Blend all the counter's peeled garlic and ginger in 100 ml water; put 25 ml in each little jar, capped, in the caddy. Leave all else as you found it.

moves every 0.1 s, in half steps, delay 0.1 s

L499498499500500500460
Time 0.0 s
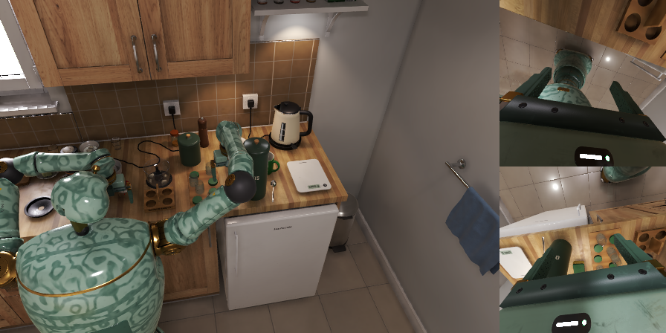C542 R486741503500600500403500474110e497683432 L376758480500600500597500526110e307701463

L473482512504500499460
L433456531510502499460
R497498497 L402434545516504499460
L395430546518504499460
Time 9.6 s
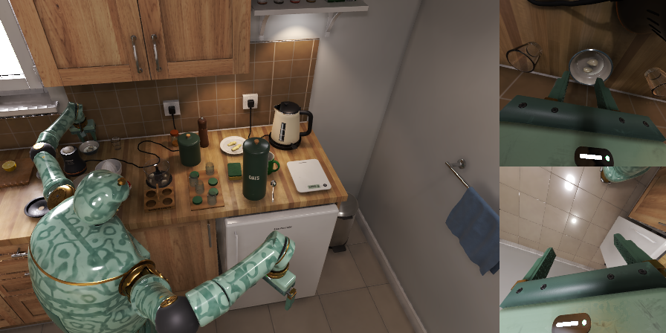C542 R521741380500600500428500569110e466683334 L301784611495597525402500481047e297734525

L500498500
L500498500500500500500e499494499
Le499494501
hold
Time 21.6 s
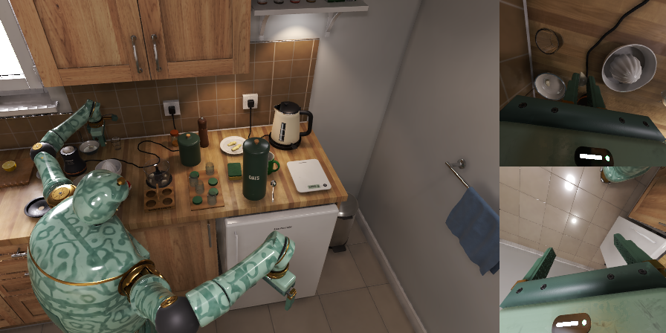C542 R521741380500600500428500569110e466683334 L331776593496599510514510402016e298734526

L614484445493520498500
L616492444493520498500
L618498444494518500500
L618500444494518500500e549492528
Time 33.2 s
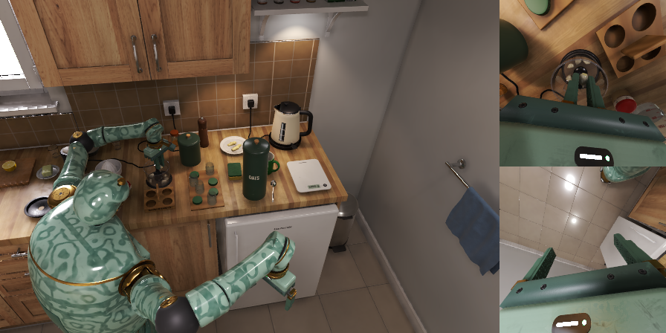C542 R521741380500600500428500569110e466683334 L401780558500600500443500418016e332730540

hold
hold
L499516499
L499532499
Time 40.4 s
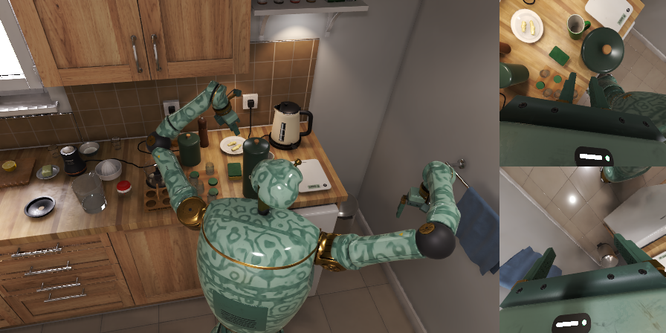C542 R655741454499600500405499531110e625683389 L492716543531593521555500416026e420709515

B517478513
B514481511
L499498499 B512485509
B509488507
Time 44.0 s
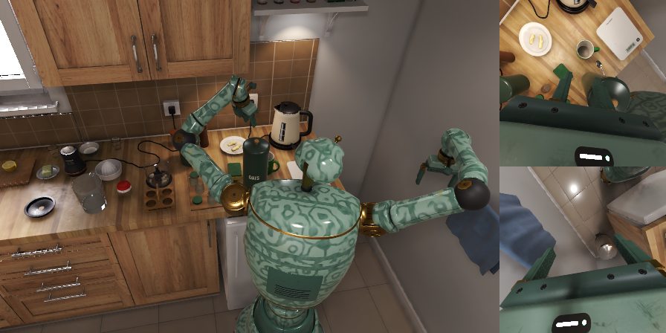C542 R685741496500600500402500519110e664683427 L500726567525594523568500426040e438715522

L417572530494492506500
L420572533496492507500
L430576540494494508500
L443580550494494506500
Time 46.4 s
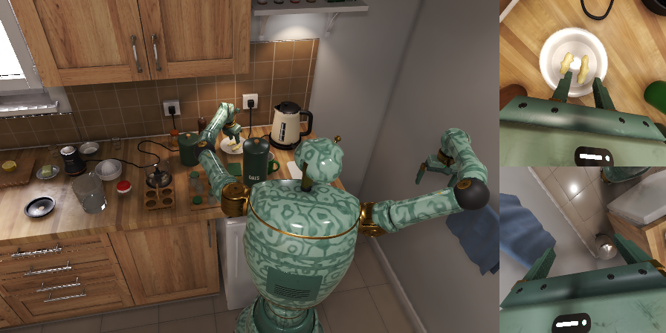C542 R685741496500600500402500519110e664683427 L486789620518597519573500431040e458740540

L514556500500508500500
L514562503
L510548507500502500497
L506532506
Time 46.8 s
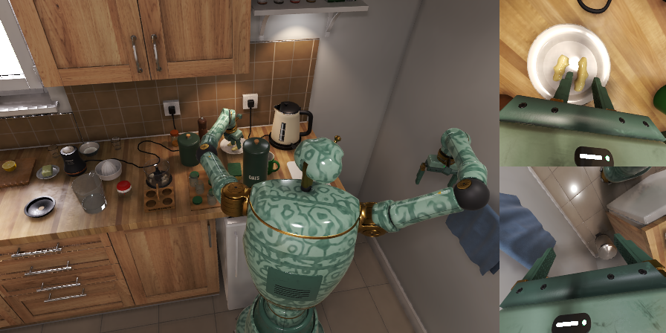C542 R685741496500600500402500519110e664683427 L488800621518597518570500428034e461745541

L504520501
L501508501
L500502500
L500502500
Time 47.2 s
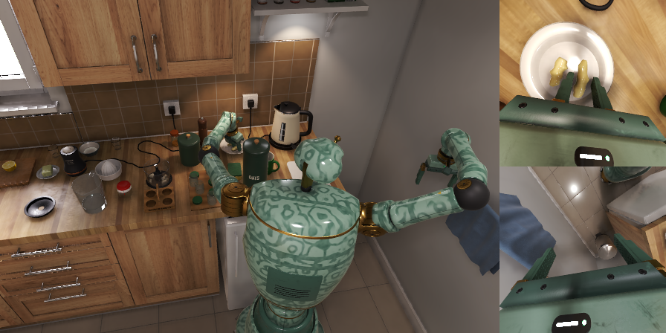C542 R685741496500600500402500519110e664683427 L489802621518597518570500428034e462747541

hold
L500502500500500500497
L500500500
L501498499500500500497
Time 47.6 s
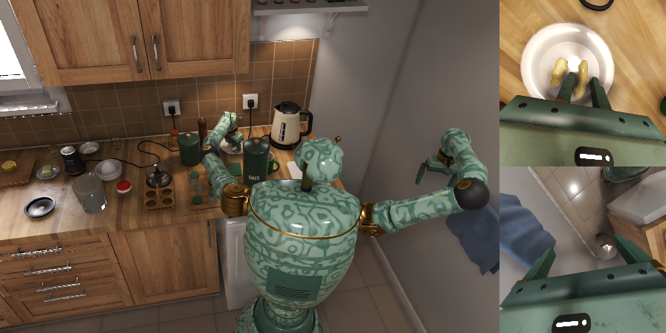C542 R685741496500600500402500519110e664683427 L489802621518597518570500429031e462747541

hold
L500498500501500499497
hold
L499500499499500499497
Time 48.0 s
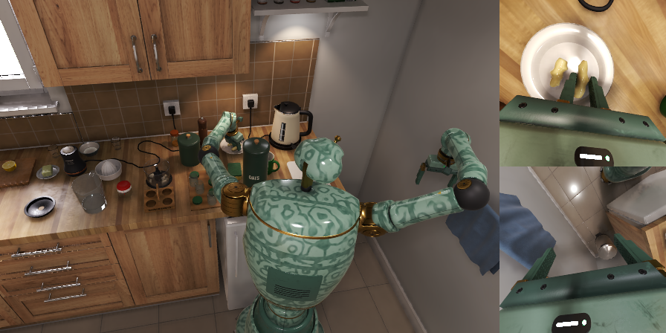C542 R685741496500600500402500519110e664683427 L489802621518596519570500428025e461747541

hold
hold
L483456477499498501500
L467416451497494503497
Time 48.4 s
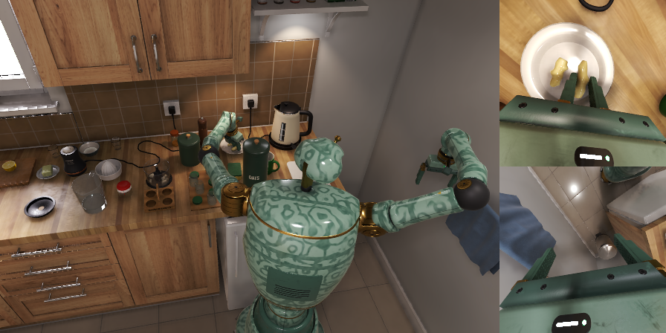C542 R685741496500600500402500519110e664683427 L488800620518597518570500429024e459745540

L452404424496492501500
L444420407494490503500
L438432399491490503500
L434436397490490504500
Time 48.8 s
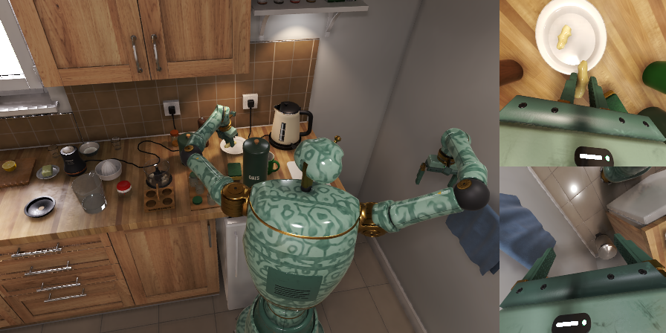C542 R685741496499600500402499519110e664683427 L477782603515598516575499434023e440738528

L425442400490490504500
L415450404491490506500
L404464409493488504500
L394478416493488504500
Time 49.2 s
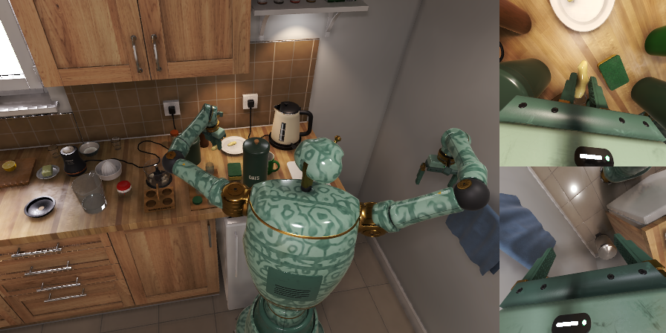C542 R685741496499600500402499519110e664683427 L461772583511599512580499440023e426734512

L385490424490490504500
L378496431491490506500
L374502441491490506500
L372506451491488506500
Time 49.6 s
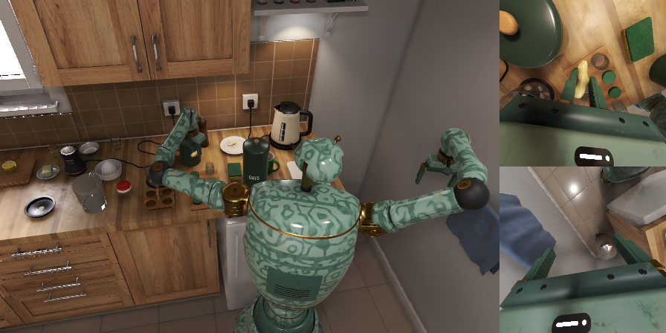C542 R685741496499600500402499519110e664683427 L437771569507599508584498446023e418734497

L369508465491488506500
L367512478494490506500
L364514489494490506500
L366518496494488508500
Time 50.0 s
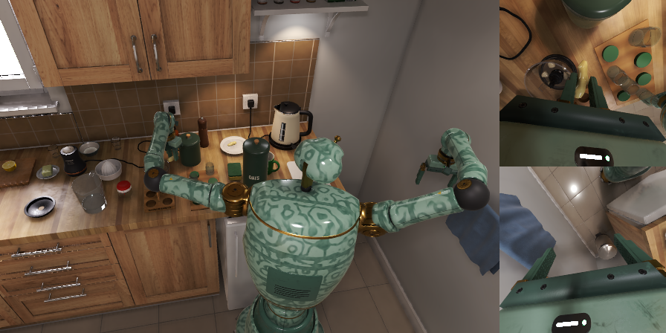C542 R685741496500600500402500519110e664683427 L410773564504600503588498453023e417735492

L380534502494490508500
L401548501496492507500
L441534499
L475512500
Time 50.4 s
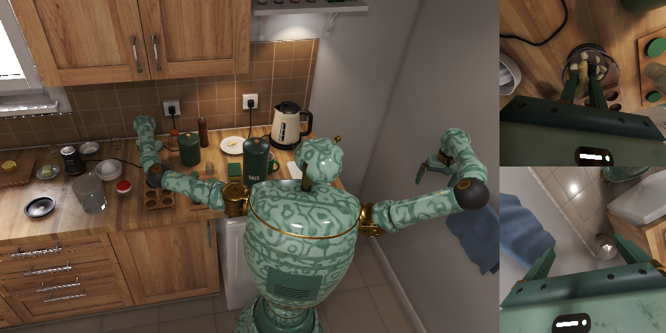C542 R685741496500600500402500519110e664683427 L390781564501600500591499458023e419735498

L494500500
hold
hold
hold
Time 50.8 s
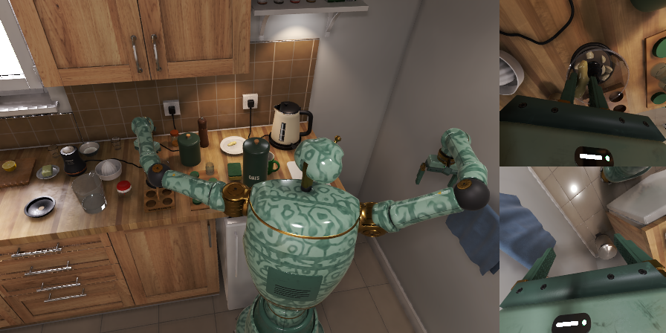C542 R685741496500600500402500519110e664683427 L390781564500600500591500458023e419735498

hold
hold
L501498499500498500510
hold
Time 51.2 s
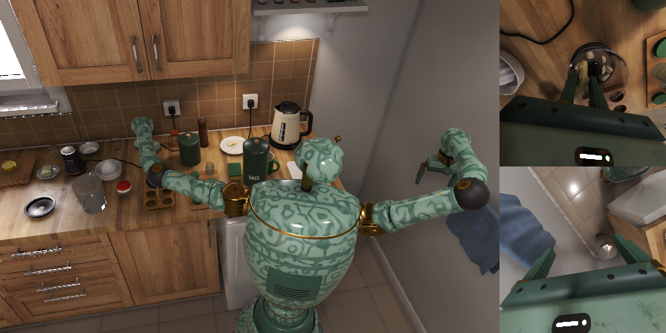C542 R685741496500600500402500519110e664683427 L390781564500600500591500458034e419735498

L500500500500500500500
hold
hold
hold
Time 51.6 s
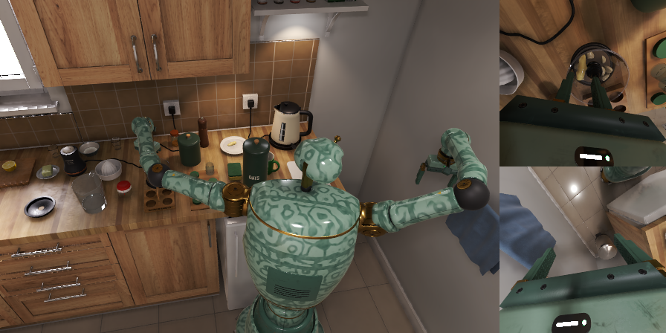C542 R685741496500600500402500519110e664683427 L390781564500600500591500458033e419735498

hold
hold
L517482492501502499500
L544452480503504497500
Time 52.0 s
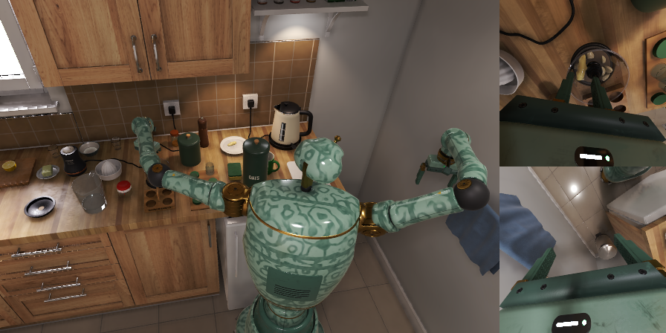C542 R685741496500600500402500519110e664683427 L391780563500600501591500458033e419735497

L574436467504508496500
L597444459506510494500
L614458468507510493500
L620470489509510492500
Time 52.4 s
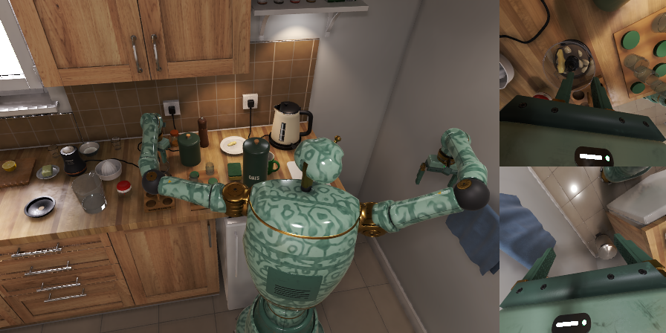C542 R685741496500600500402500519110e664683427 L409769557503600505588500453033e415735486

L623478518509512492500
L621486542507512493500
L618492559506510492500
L612496567509510492500
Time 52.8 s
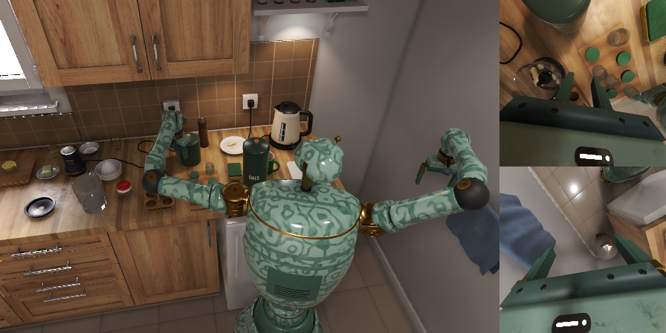C542 R685741496500600500402500519110e664683427 L434766564508599511584499446033e417734492

L611498571509510492500
L612498573510512493500e531496576
L610498574510512493500e537490576
L608498574510510493500e544494577
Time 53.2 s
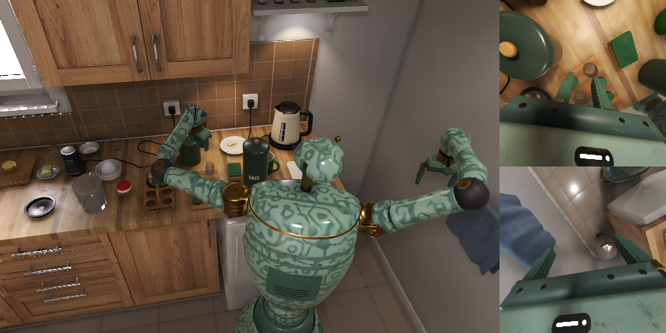C542 R685741496500600500402500519110e664683427 L456766579513598516580499439033e423733507

L605502577510510493500
L600510581511510495500
L583522592511510495500
L561540600510510496500
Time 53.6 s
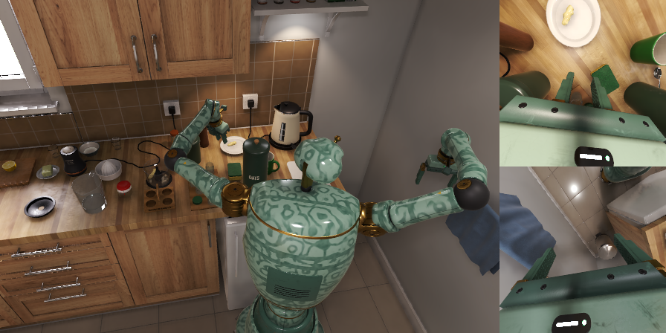C542 R685741496500600500402500519110e664683427 L476768596518596521575500434033e434734523

L534556607511510495500
L505568606513508496500
L490580599513508496500
L491588586511508497500
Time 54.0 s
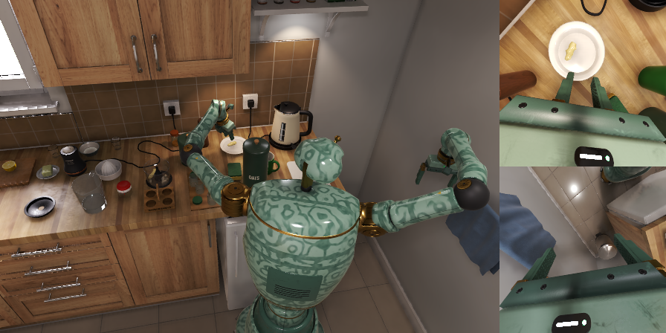C542 R685741496500600500402500519110e664683427 L479781617523594526570502429033e448740534

L497574564509506497500
L499540531
hold
hold
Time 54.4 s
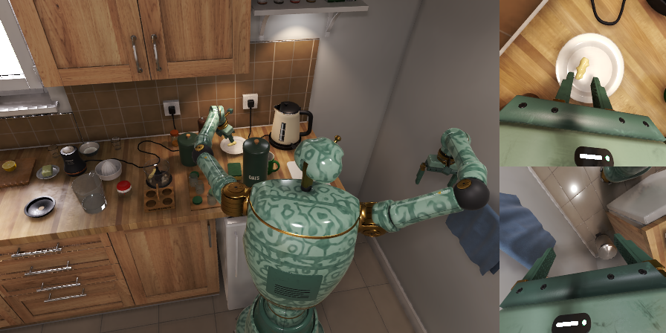C542 R685741496500600500402500519110e664683427 L479791626525593528568504427033e456744539

hold
L499500501
hold
hold
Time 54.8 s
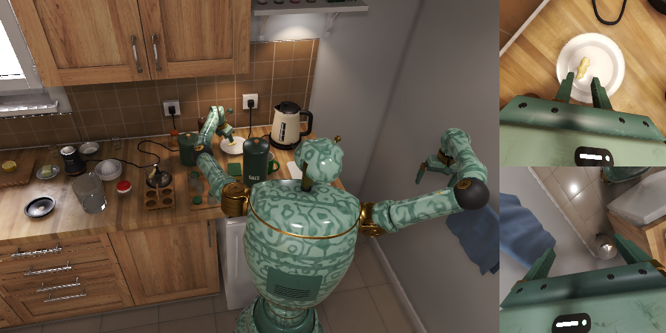C542 R685741496500600500402500519110e664683427 L478791626525593529568504427033e455744539

hold
hold
L510524510500500500506
L518546519
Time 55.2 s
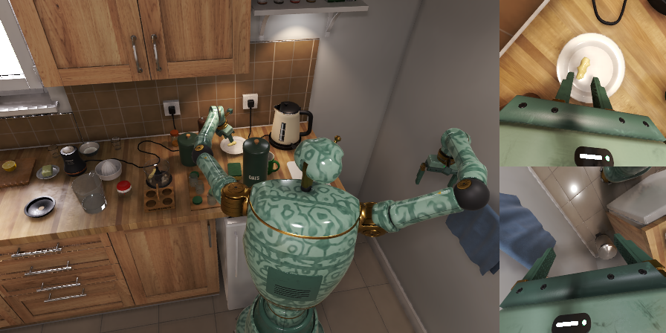C542 R685741496500600500402500519110e664683427 L479793626525593529568504427037e457744539

L520548517
L511532512
L506522506
L504516504
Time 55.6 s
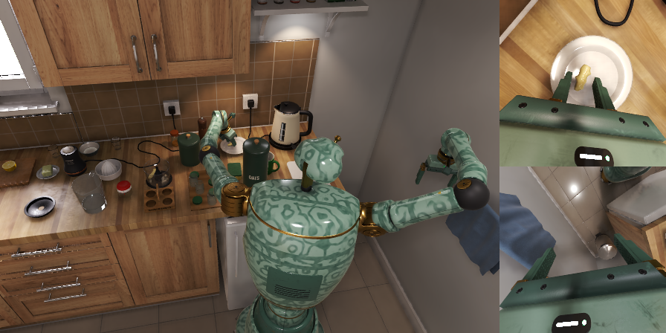C542 R685741496500600500402500519110e664683427 L482801629525593528568504427039e463747542

L501510501
hold
L500502500
hold
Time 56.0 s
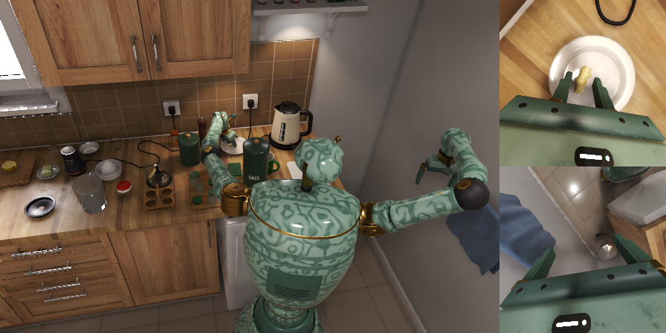C542 R685741496500600500402500519110e664683427 L482802630525593529568504427039e464748542

hold
L500500500501500501497
hold
hold
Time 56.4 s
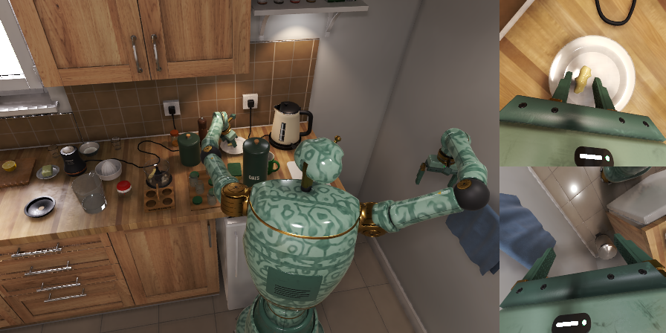C542 R685741496500600500402500519110e664683427 L482802630525593529568505427036e463748542

L500500500500500500497
hold
L500500500500500500497
hold
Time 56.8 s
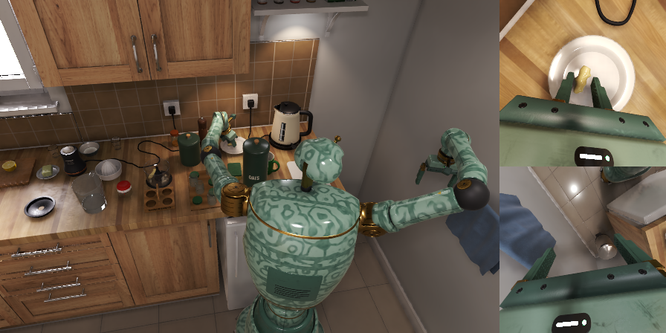C542 R685741496500600500402500519110e664683427 L482802630525593529568505427030e464748542

L500500500500500500497
hold
L499500499500500500497
hold
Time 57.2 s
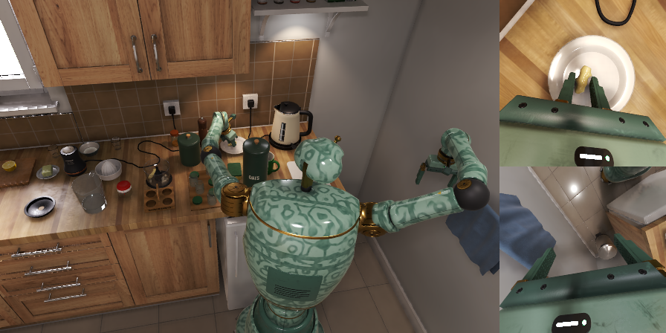C542 R685741496500600500402500519110e664683427 L482802630525593529568505427025e464748542

L499500499500498500497
hold
L500500500500500500497
hold
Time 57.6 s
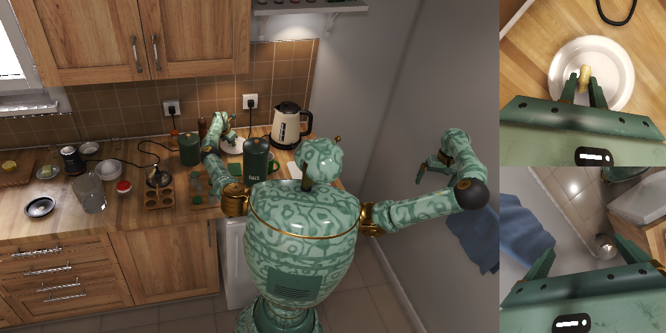C542 R685741496500600500402500519110e664683427 L482802630524593529569505427023e463748542

hold
L485456473497494500500
L471414442494488500500
L462402409492482500500
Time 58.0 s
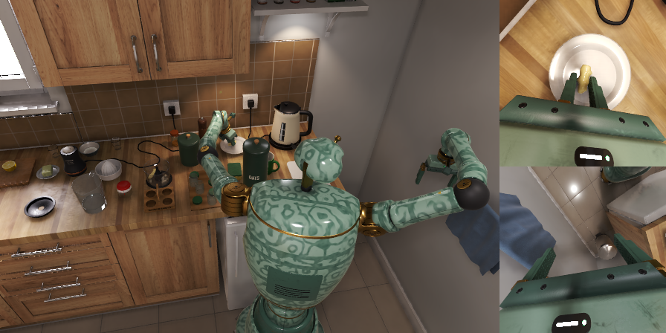C542 R685741497499600500402499519110e664683427 L479794624523593528571504430023e454745538

L465416392486480500500
L464428385484476501500
L458432382484476501500
L444442382484476501500
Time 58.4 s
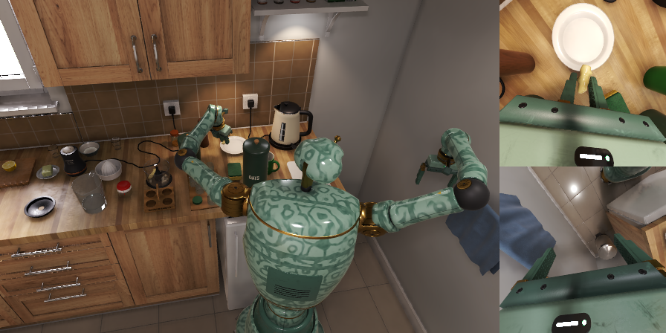C542 R685741496499600500402499519110e664683427 L472778602518595524582499443023e435739524

L430454384484476501500
L416472390484474501500
L404484398484476504500
L393496406484476504500
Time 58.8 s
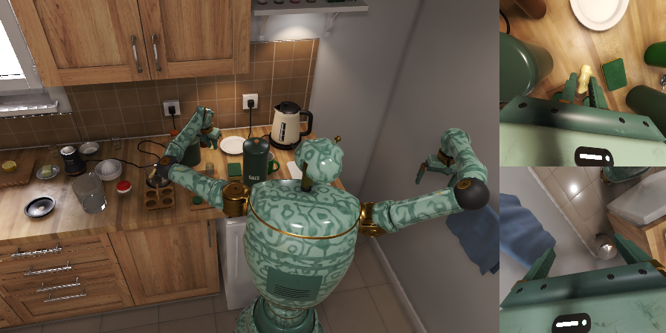C542 R685741496499600500402499519110e664683427 L456771580512598518591496458023e422736506

L384502417484476504500
L377508430486476505500
L371512444484476507500
L365516458484476507500
